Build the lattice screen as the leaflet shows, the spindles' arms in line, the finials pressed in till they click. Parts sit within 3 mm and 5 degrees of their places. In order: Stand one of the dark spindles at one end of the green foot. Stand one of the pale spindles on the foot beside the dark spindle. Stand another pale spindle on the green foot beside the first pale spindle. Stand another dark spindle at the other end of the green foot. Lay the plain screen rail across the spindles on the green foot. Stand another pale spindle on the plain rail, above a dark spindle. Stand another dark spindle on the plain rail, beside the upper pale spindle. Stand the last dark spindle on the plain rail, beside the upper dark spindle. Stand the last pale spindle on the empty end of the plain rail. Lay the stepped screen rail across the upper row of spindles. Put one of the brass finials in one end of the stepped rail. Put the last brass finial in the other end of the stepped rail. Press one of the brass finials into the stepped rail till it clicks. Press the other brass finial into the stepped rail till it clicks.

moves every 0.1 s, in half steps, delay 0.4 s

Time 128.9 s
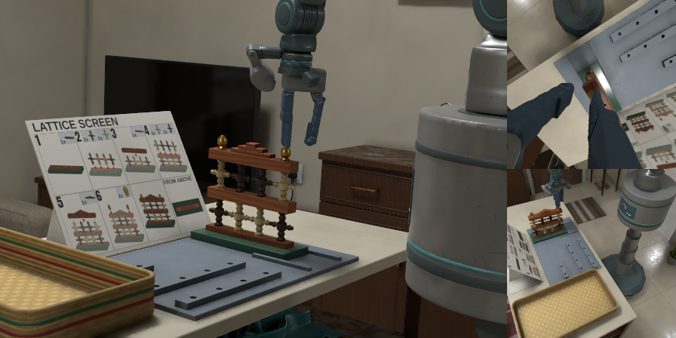C511 R525567669499600500401499490030e557427620

R503474497
R504472495501500498500
R502480494
R492490491507502498500
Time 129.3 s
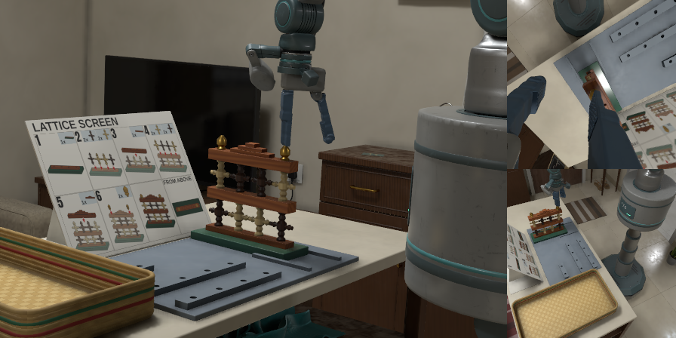C511 R524566670499600500401499490070e557427620

R485492487515504499500
R475492479525508500500
R470490475532510500500
R467488472534510501500
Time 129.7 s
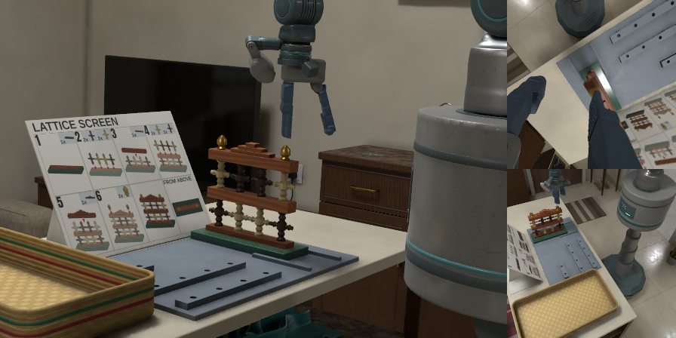C511 R525562670500600500401500490070e558424618

R467490472532510500500
R469490473532510500500
R468490475532510500500
R468488475534510501500
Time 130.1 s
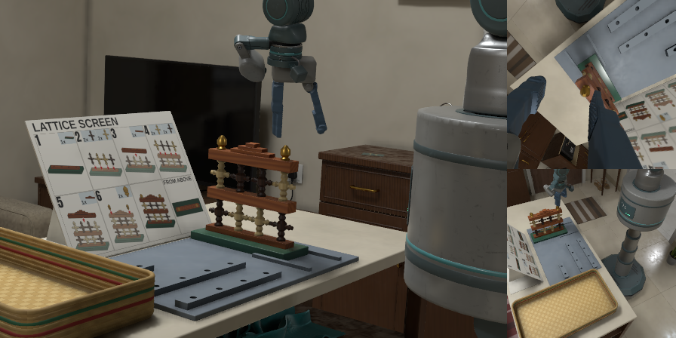C511 R519561666501598519400502496070e555420611

R467488474534510501500
R467488474534510501500
R468488475534510501500
R475490479527510501500
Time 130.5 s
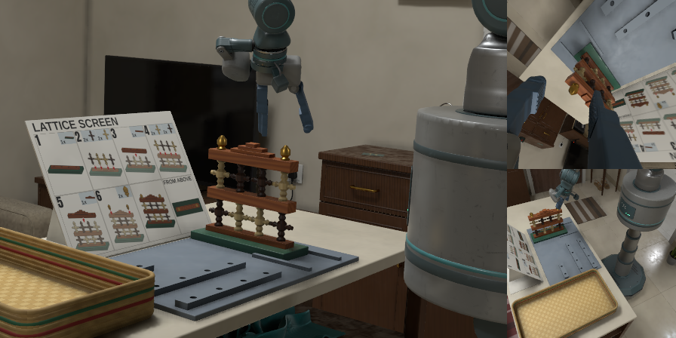C511 R512559661504591541400503503070e548418602

R482492484521506501500
R491494490512504502500
hold
hold
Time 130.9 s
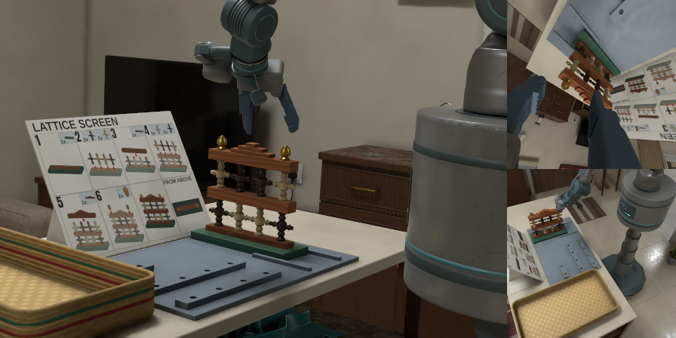C511 R505557655507579561401501510070e538420593

hold
hold
hold
R504500501
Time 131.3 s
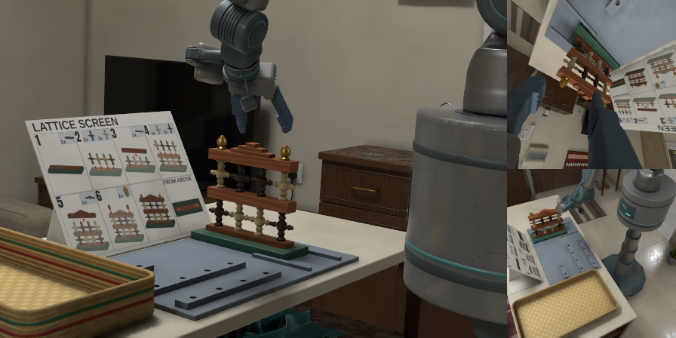C511 R503556654509574567401500513070e534422590

hold
hold
hold
hold
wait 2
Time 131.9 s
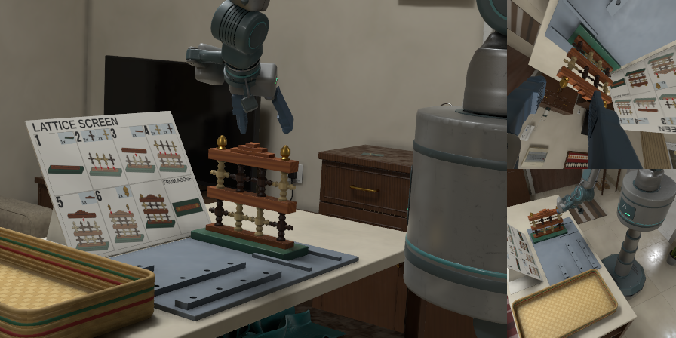C511 R503557654509574566401500513070e534423590

hold
hold
hold
hold
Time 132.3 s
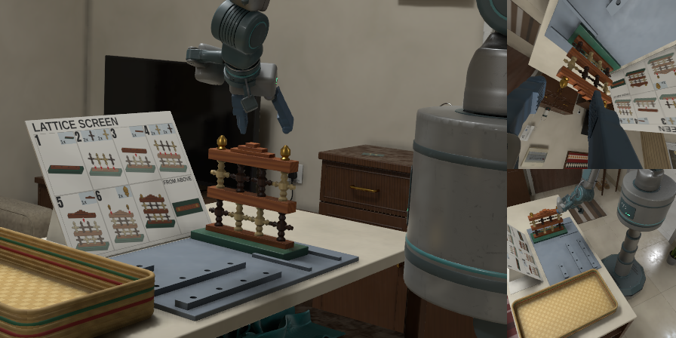C511 R503557654509574566401500513070e534423590

hold
hold
hold
hold
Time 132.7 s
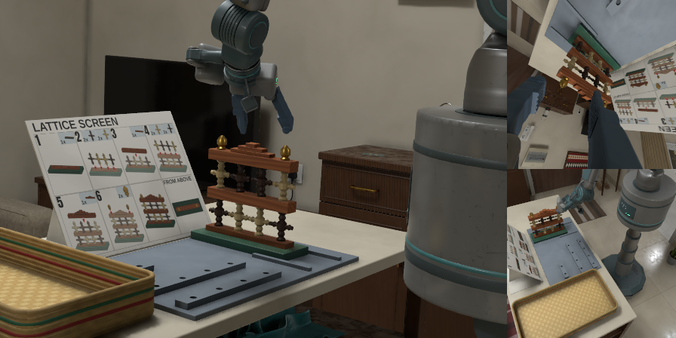C511 R503557654509574566401500513070e534423590

done
